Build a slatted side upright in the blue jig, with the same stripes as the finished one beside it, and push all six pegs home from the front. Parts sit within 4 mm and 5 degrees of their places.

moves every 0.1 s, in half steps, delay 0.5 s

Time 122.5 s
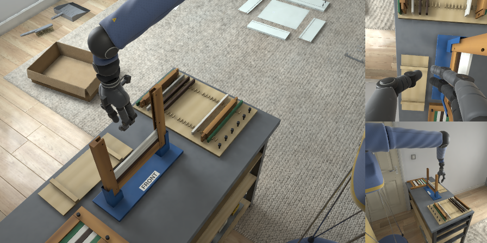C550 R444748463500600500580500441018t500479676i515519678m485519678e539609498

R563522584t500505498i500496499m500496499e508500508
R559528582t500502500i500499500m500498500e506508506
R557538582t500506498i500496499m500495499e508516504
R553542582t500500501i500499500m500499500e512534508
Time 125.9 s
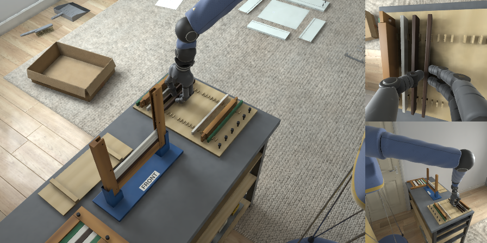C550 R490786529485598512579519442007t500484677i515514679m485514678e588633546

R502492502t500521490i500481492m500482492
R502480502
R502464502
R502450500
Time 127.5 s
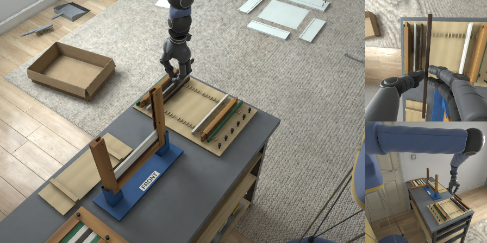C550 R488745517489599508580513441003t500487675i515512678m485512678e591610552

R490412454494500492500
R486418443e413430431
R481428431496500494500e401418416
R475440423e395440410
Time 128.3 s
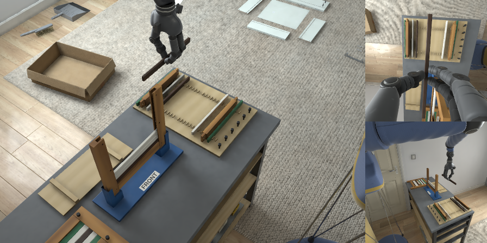C550 R484704496497600502580503441003t500487675i515512678m485512678e586585547

R463500407e387468372
R464500405e391492374
R464502405e395508374
R465504411e399510370
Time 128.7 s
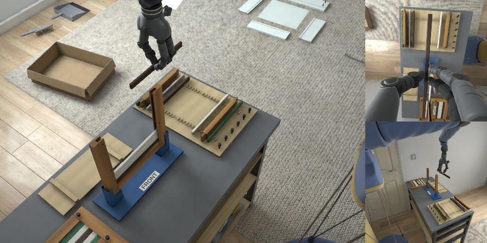C550 R477696476500600501580501441003t500487675i515512678m485512678e574577537

R465506417
R467508429
R474512447
R481514467
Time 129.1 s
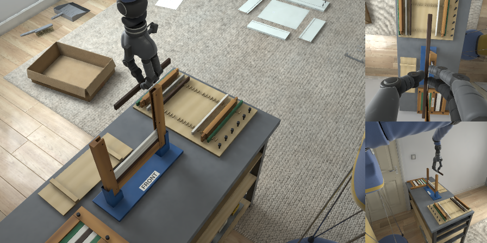C550 R468695454500600500580500441003t500487675i515512678m485512678e560572522

R492510488
R500504500
hold
hold
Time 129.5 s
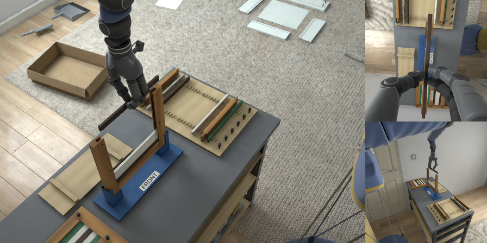C550 R459697435500600500580500441003t500487675i515512678m485512678e547575506

hold
hold
hold
R504500506
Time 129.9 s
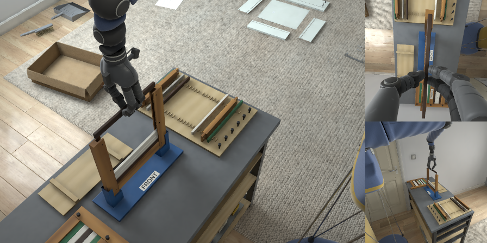C550 R457698433500600500580500441003t500487675i515512678m485512678e545576504

hold
hold
hold
hold
hold
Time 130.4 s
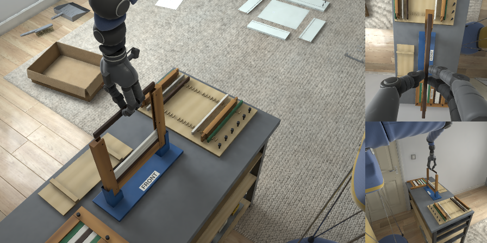C550 R457698433500600500580500441003t500487675i515512678m485512678e545576504

hold
R502504504502500498500
R502504504504500494500
R504502504506500494500
R504504504506500496500
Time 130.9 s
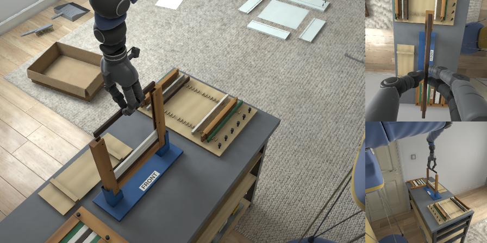C550 R457698433500600500580500441003t500487675i515512678m485512678e545576504

R504508502
R504512504500500498500
R504516506
R502518504
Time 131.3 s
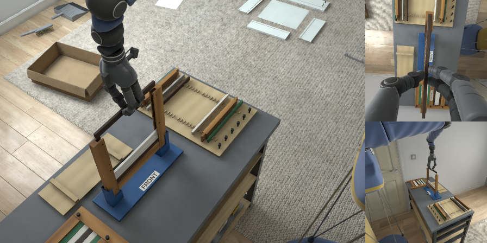C550 R457698433502600502580499440003t500487675i515512678m485512678e544576502

R500514502
R500510500498500502500
R502510500496500504500
R504514504494500506500
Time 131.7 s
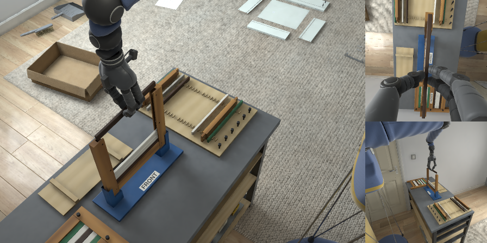C550 R458700433504600504580499440003t500487675i515512678m485512678e543576499

R506518506
R506520506
hold
R502504502
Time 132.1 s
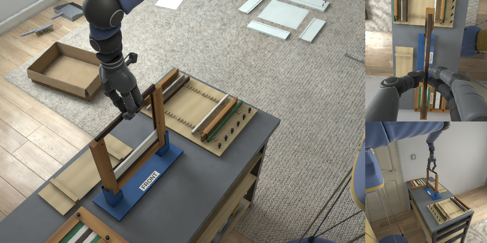C550 R457703433503600503580499440003t500487675i515512678m485512678e542578499

hold
hold
R504502504
hold
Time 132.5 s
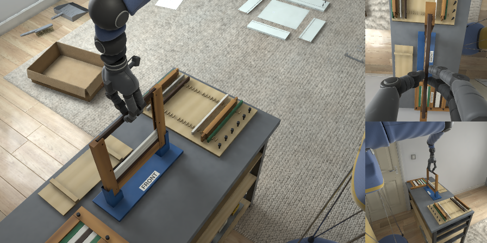C550 R457706433501600500580499440003t500487675i515512678m485512678e543581503

hold
Rt500519491i500480491m500481491
hold
hold
